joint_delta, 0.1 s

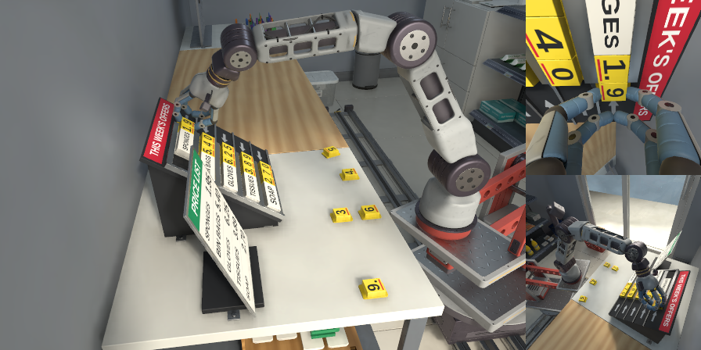R joints 22 25 70 -26 53 16, 961 -351 203, 37 -52 -77, 76 -30 58, 31, tips 18 -23 146, 18 24 146, -18 7 142, -18 -8 141. Torso joints 158. Base. Camera 1222 575 629, -38 -75 -55, -88 47 -4

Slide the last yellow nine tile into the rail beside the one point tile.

R498501500499500502485t500510497i500484495m500500500r500501500 B500500500
